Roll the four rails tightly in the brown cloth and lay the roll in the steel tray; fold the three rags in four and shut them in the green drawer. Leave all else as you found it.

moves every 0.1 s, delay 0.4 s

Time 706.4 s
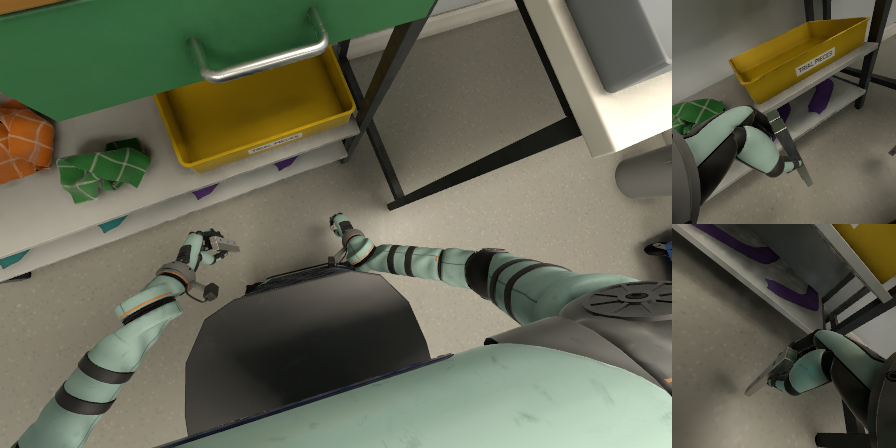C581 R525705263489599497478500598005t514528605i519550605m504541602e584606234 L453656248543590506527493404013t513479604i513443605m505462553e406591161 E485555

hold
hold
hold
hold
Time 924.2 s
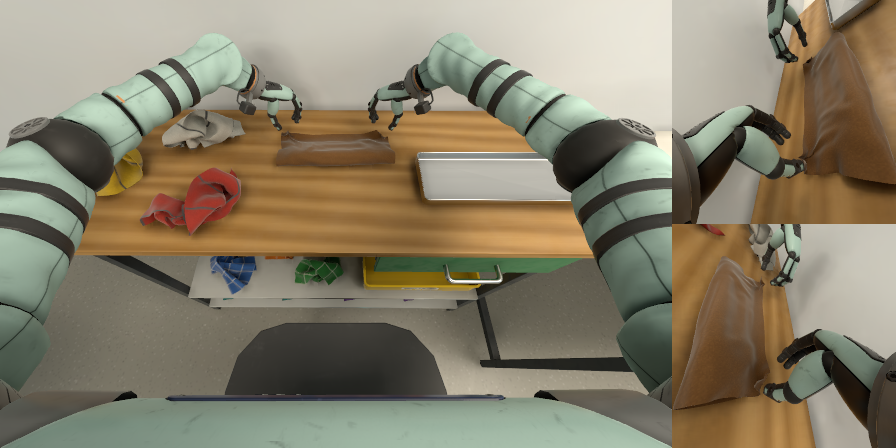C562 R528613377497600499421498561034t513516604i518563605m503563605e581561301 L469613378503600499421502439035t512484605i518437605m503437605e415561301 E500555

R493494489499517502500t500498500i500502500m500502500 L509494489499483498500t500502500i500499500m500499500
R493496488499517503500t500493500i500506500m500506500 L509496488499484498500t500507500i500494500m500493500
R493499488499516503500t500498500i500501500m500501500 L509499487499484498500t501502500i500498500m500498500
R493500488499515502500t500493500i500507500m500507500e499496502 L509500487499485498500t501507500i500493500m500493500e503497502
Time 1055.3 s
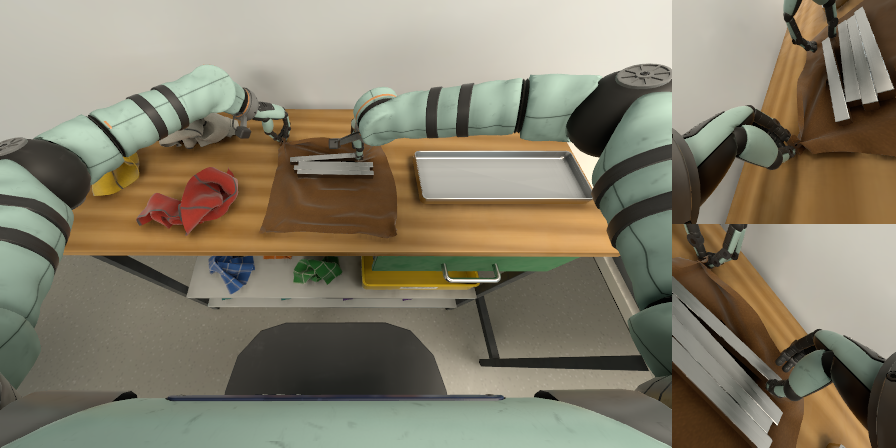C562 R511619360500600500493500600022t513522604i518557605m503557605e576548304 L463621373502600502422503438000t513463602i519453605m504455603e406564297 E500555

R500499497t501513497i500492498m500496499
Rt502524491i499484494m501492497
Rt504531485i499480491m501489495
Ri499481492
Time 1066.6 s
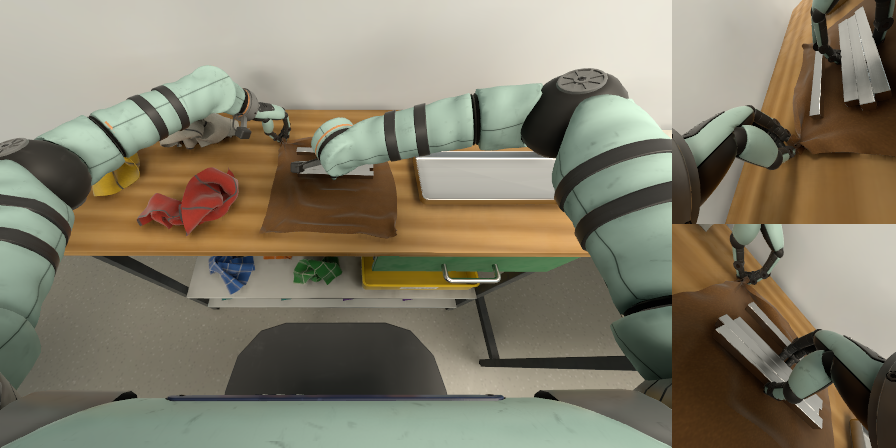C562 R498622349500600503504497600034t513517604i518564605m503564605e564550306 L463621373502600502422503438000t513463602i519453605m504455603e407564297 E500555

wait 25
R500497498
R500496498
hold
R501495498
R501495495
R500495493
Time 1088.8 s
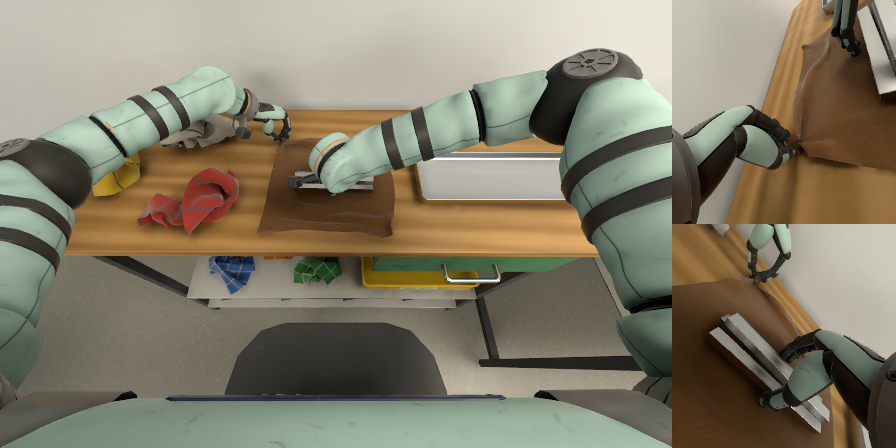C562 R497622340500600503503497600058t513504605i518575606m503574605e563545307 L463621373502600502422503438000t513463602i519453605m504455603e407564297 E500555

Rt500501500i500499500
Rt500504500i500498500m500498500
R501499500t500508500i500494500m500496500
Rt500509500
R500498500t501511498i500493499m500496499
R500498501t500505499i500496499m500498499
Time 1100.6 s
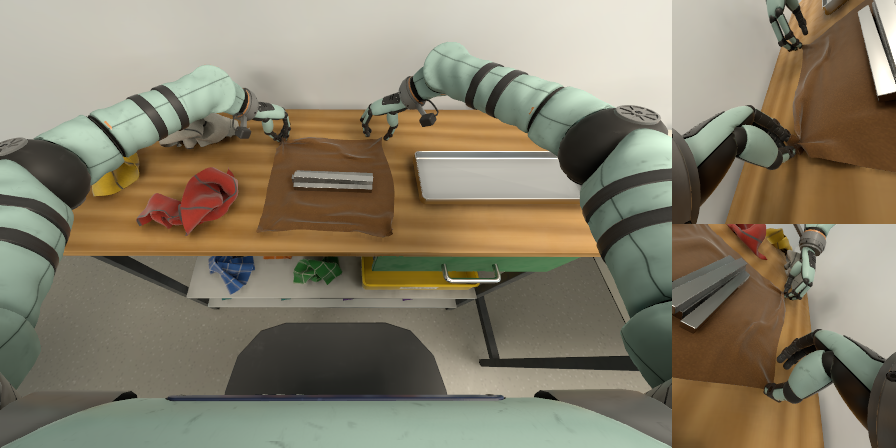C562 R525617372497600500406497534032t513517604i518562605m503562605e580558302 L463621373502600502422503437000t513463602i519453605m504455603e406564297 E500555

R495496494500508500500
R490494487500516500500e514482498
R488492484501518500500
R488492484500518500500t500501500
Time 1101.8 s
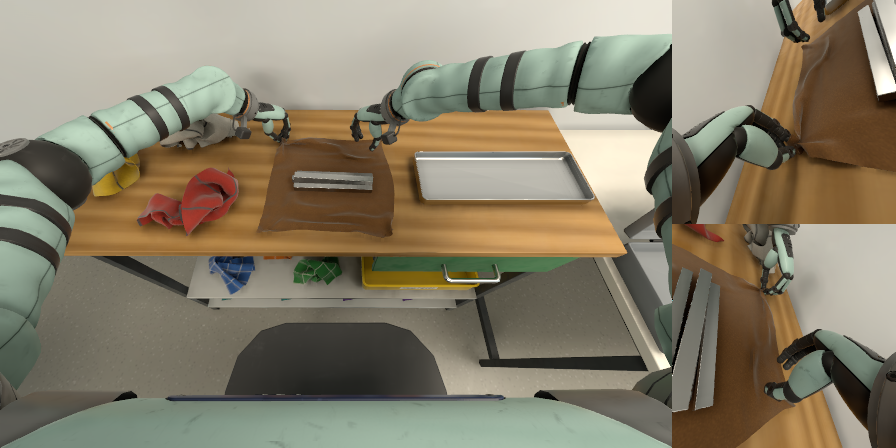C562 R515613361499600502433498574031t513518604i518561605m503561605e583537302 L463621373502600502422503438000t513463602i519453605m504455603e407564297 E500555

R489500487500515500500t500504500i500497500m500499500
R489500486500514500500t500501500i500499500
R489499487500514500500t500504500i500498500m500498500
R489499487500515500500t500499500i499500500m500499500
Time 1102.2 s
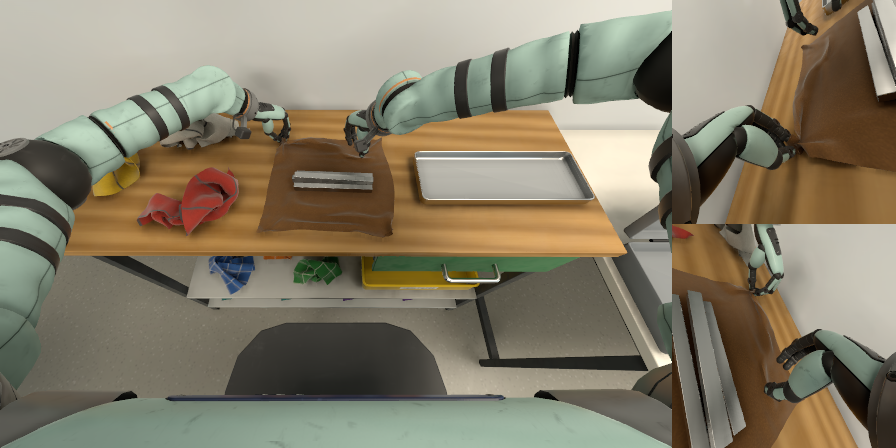C562 R510611355499600502454498589030t513518604i518561605m503561605e579531303 L463621373502600502422503438000t513463602i519453605m504455603e407564297 E500555

R489500486500515500500i499500500
R489500486500514500500t500499500i500500501
R489499487500514500500i501500500
R490500487500514500500t500501500e477496502
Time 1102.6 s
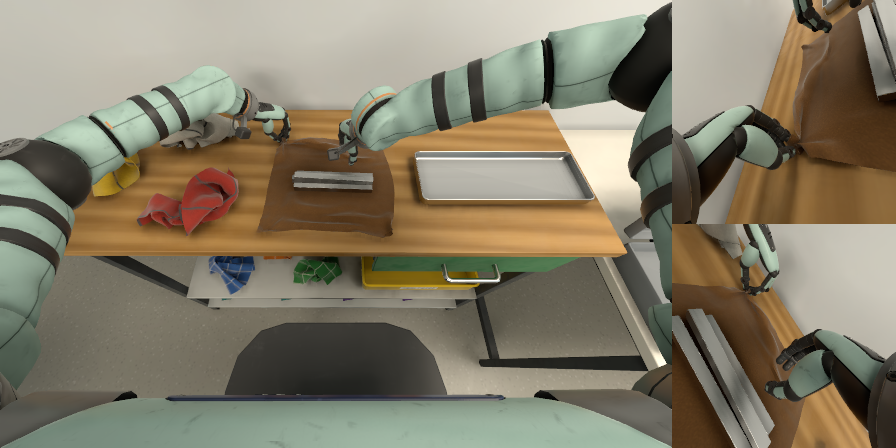C562 R505612350500600502475498597026t513520604i518559605m503559605e574532304 L463621373502600502422503438000t513463602i519453605m504455603e407564297 E500555

R490500486500514500500e475498502
R490499487500513500500i500499500e478498501
R494502492500508500500e485502501
R498504497i499500500e493505501
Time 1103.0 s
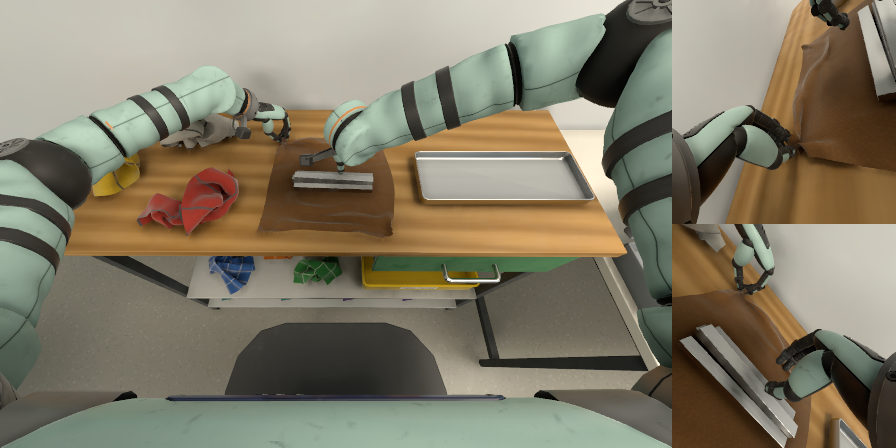C562 R500613344500600502500498600027t513519604i518559605m503559605e564532306 L463621373502600502422503438000t513463602i519453605m504455603e407565297 E500555

R501506499m500499500e497508501 Le503498502
R501506499500500500500i500499500m500499500
R501505498t500501500i500499500
R501505498
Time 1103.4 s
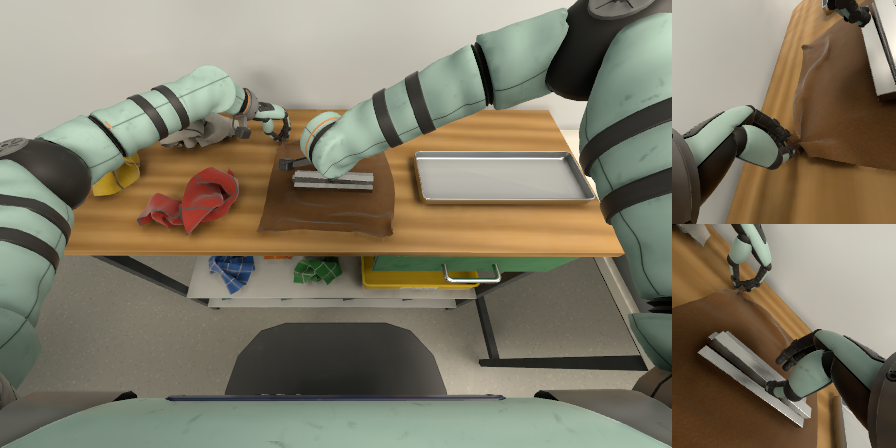C562 R497614340500600502513498599026t513520604i518558605m503559605e558531306 L464621373502600502422503438000t513463602i519453605m504455603e407564297 E500555

R501503499
hold
hold
Rt500503500i500497500m500497500
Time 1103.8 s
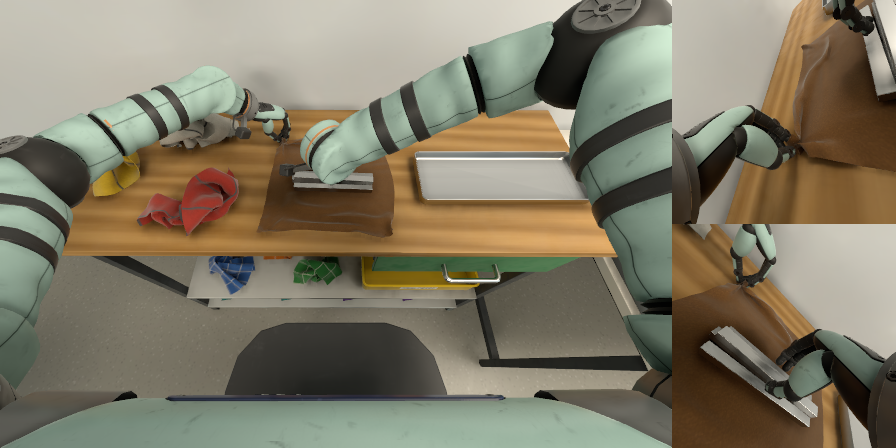C562 R497617340500600502513498599025t513520604i518557605m503558605e557533307 L463621373502600502422503438000t513463602i519453605m504455603e407564297 E500555

Rt500505500i500495500m500495500
Rm500495500
Rt499500500i500499500m500499500
Rt500504499i500497499m500499499
Rt501509497i500494498m500497499
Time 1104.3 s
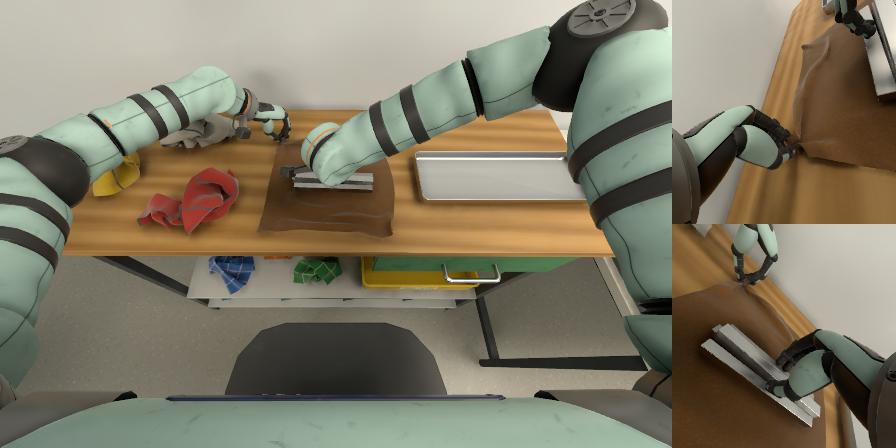C562 R497618340500600502513498599021t513522604i517556605m503557605e557534307 L463621373502600502422503438000t513463602i519453605m504455603e407564297 E500555

Rt501514496i500491497m500495498
Rm500496499
Rt501511497
hold
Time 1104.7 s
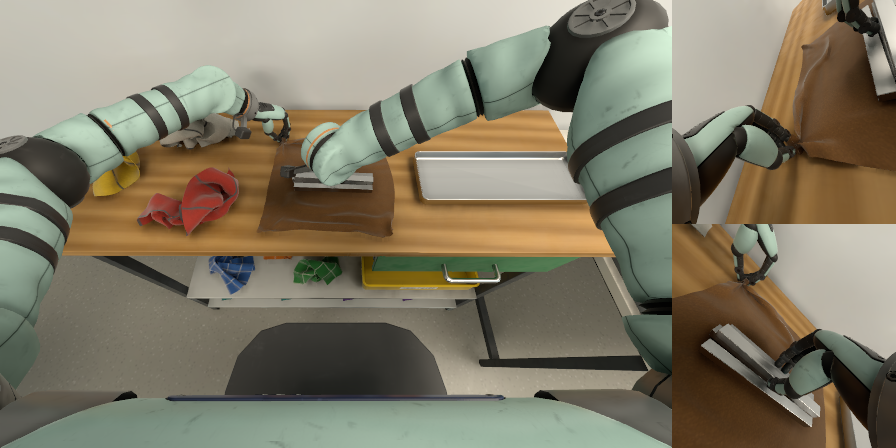C562 R497618341500600502513498599013t513527604i517551605m503553605e557534307 L463621373502600502422503438000t513463602i519453605m504455603e407564297 E500555

hold
R500498500
R500498501
R501498502500499500500
R501498502
R501498501500499500500
R501498501500498500500
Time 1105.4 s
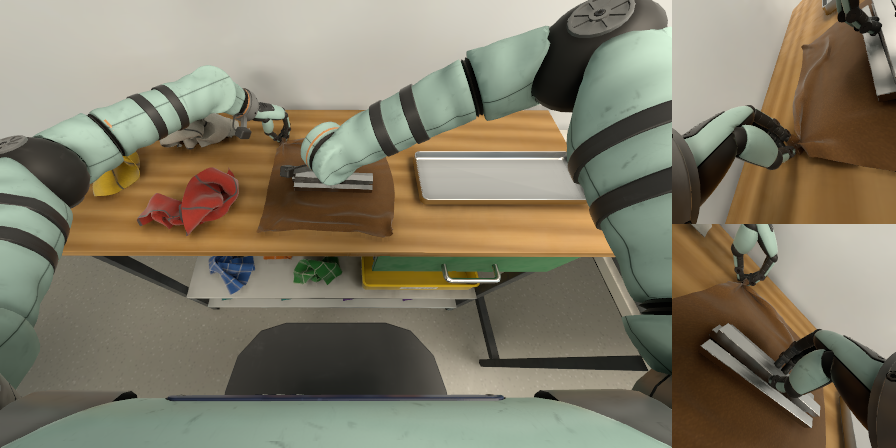C562 R497618341500600502513498599011t513528604i518551604m503552605e557534307 L463621373502600502422503438000t513463602i519453605m504455603e407564297 E500555

hold
hold
hold
Rt500506498i500496499m500498499
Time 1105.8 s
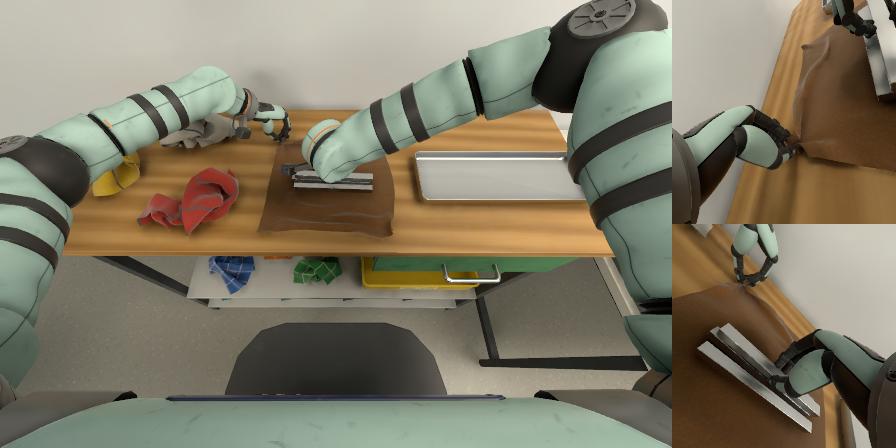C562 R497618342500600501510499599011t513528604i518551604m503552605e557535307 L463621373502600502422503438000t513463602i519453605m504455603e407564297 E500555

Rt500499500i500499500m500499500
Ri500501500m500501500
Rt500499500i500502500m500502500
Rt500498500i500503500m500503500
hold
Rt500498500i500501500
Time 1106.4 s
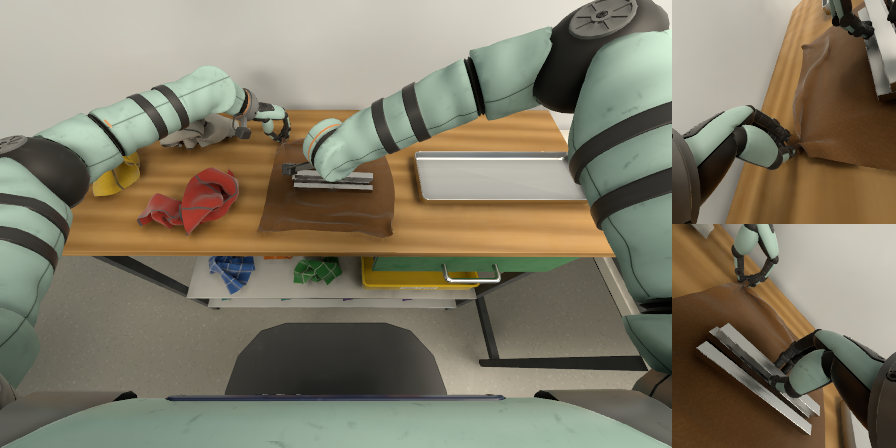C562 R497617342500600501510499599013t513527604i518551605m503552605e558535307 L463621373502600502422503438000t513463602i519453605m504455603e407564297 E500555

Rt500498500i500501500m500501500
Rt500494500i500506500m500505500
R500498498t500493500i500507500m500507500
R500497497m500505500
R501497497t500492500i500508500m500508500
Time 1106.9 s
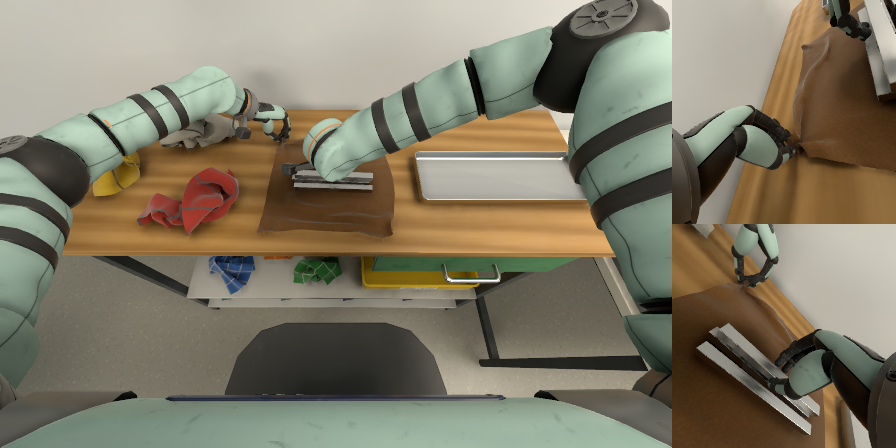C562 R497617342500600501510499599018t513524604i518554605m503555605e558534307 L463621373502600502422503438000t513463602i519453605m504455603e407564297 E500555

Rt500495500i500505500m500504500
R501498497501498500500t500491500i500509500m500508500
R501499496501496500500t500496500i500503500m500503500
R501500496501496500500t500492500i500507500m500508500
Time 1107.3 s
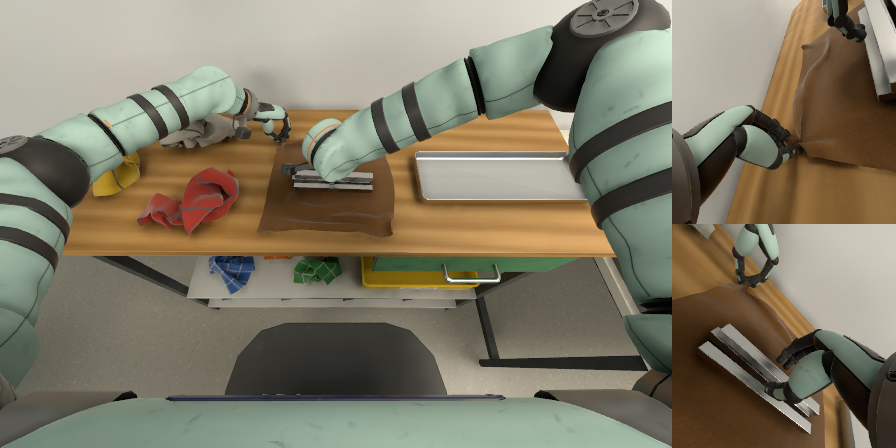C562 R497617342500600501510499599031t513518604i518561605m503561605e557534307 L463621373502600502422503438000t513463602i519453605m504455603e407564297 E500555

R501501497t500497500i500503500m500503500
R501503498500499500500t500493500i500507500m500507500
R501505499t500497500i500503500m500503500
R501505499t500496500i500504500m500504500
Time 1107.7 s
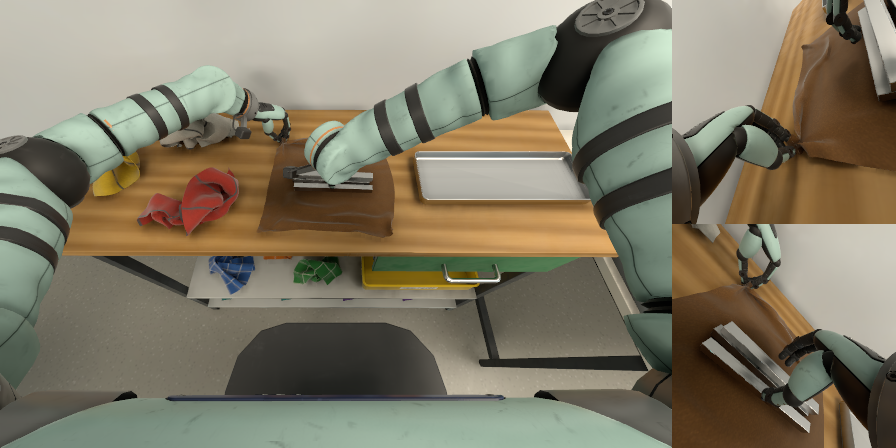C562 R497617341500600502506498600046t512510604i518569605m503568605e558534307 L463621373502600502422503438000t513463602i519453605m504455603e407564297 E500555

R501505499i500501500m500501500
R501505499
R500503499
hold
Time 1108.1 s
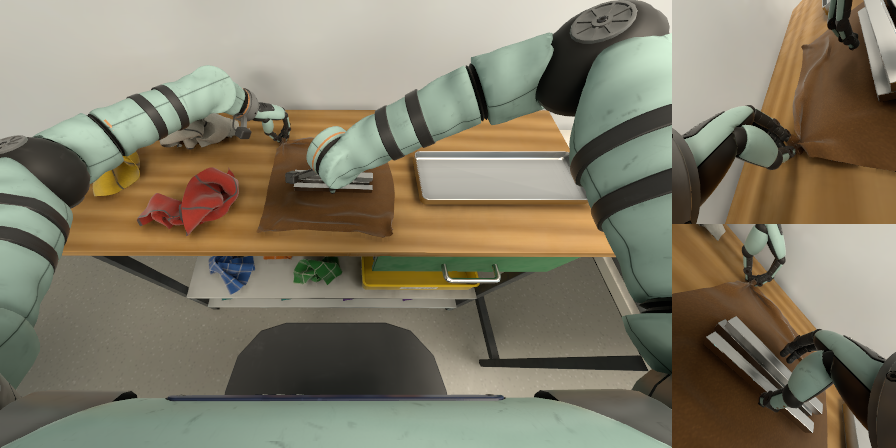C562 R497619341500600503505497600057t512504604i518574605m503575605e559535307 L463621373502600502422503438000t513463602i519453605m504455603e407564297 E500555

hold
Rt500504500i500496500m500497500
R501499499i499497500m500499500
Rt501508500i499495500m500498500
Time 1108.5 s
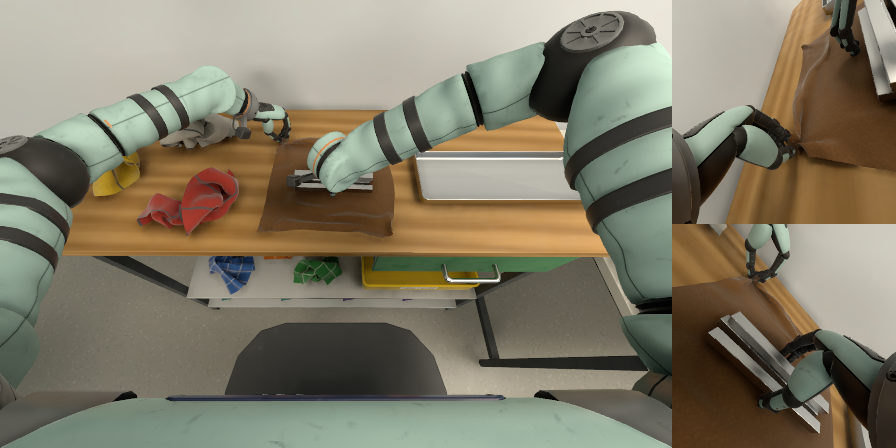C562 R497622341500600503505497600060t512503604i518575605m503575605e558538307 L463621373502600502422503438000t513463602i519453605m504455603e407564297 E500555

Rt500501500i500499500
Rt500505500i500496500m500497500
R501498500t500509500i500493500m500495500
Ri500493500
R501498500t501512499i500492500m500496500
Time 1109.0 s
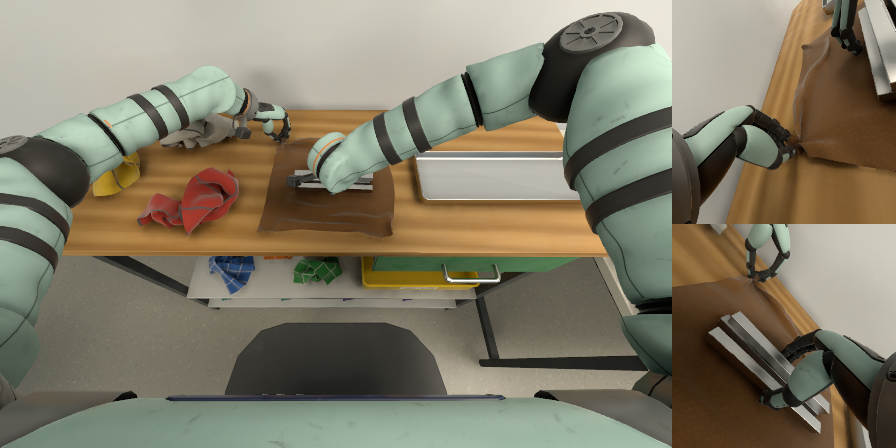C562 R497622341500600503505497600052t513508604i517571605m503574605e558538307 L463621373502600502422503438000t513463602i519453605m504455603e407564297 E500555

R501499500t500504500i500496500m500499500
R500499500t500496500i500501500m500497500
R500498500t500498500i500501500
R501498501t500499500i500499500m500497500
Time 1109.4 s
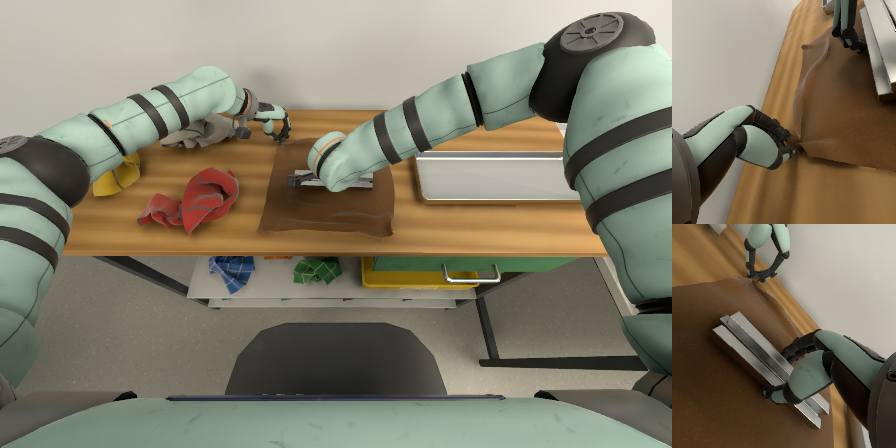C562 R497622341500600503505497600040t513515604i518566605m503569605e558538307 L463621373502600502422503438000t513463602i519453605m504455603e407564297 E500555

hold
hold
hold
Rt500505500i500497500m500499500
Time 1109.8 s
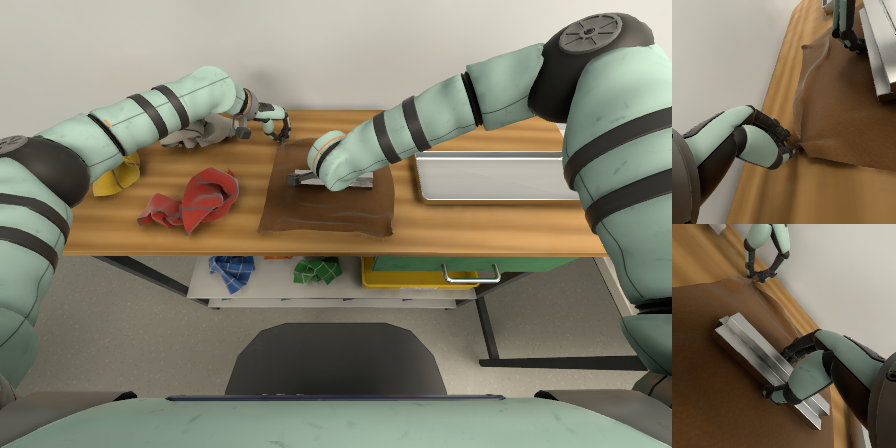C562 R497622342500600503505497600040t513513604i518566605m503566605e558538307 L463621373502600502422503438000t513463602i519453605m504455603e407564297 E500555

Rt500509499i500495499m500497499
Rt501513498i500492499m500496499
Rt501513497
Rt500501500i500500501m500499500
Ri500500501m500499501
Ri500499500
hold
Rt499500500i500502499m500502500
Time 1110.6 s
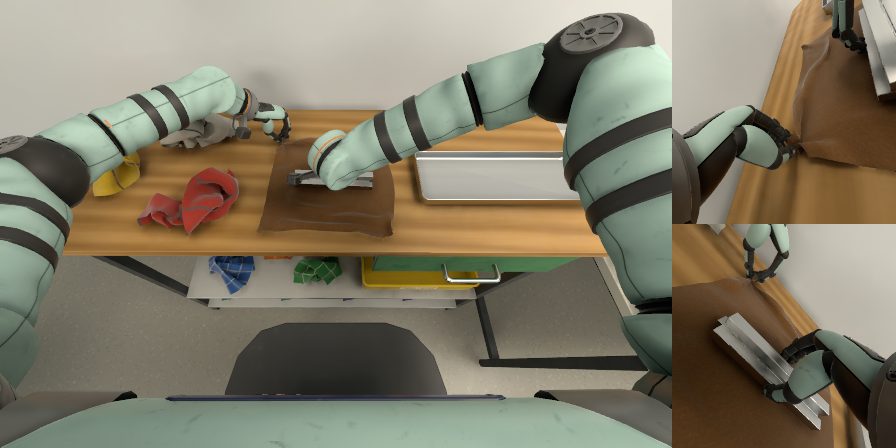C562 R497622342500600503505497600037t513514604i518564606m503564605e558538307 L463621373502600502422503438000t513463602i519453605m504455603e407564297 E500555

Rt500499500i500503499m500503500
R500498499
R500497499t500497500i500504500m500504500
R501495499i500502501m500502500
R501492499i500502501m500502500
R501489499t500498500i500501500
R501487499
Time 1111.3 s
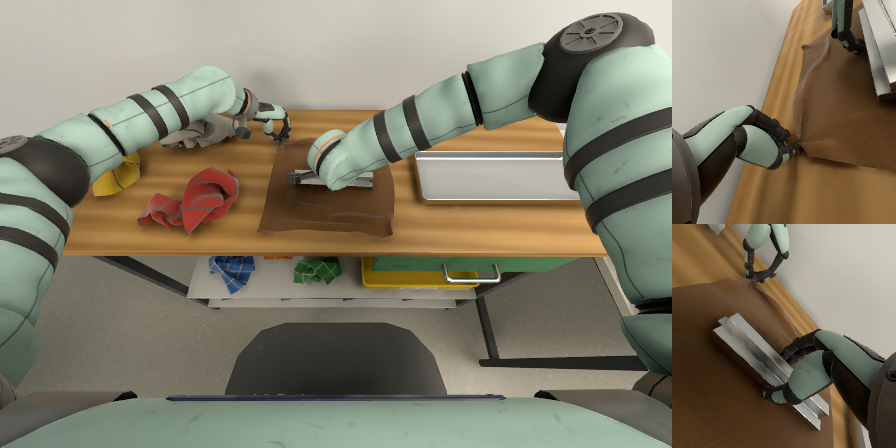C562 R497621342500600503505497600041t513513605i518566605m503566606e558538307 L463621373502600502422503438000t513463602i519453605m504455603e407564297 E500555

R500487498
R500488498
R501488499
R501492499
